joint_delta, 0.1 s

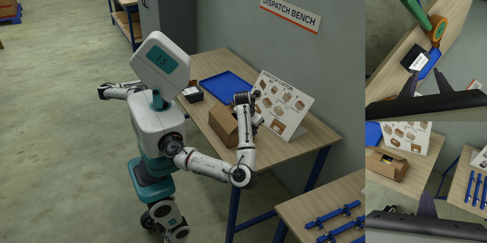R joints 108 61 -65 117 100 -104 44, 430 -253 1200, 41 11 -91, 25 -97 0, 0. L joints 110 131 -118 127 53 -26 154, 398 551 1001, 88 16 -46, 21 73 65, 51. Torso joints 389. Base. Camera -224 -1026 2074, 28 72 -64, 92 -39 -3

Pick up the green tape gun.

R500500500500500500500501 L493502537451595446571502 B500500500
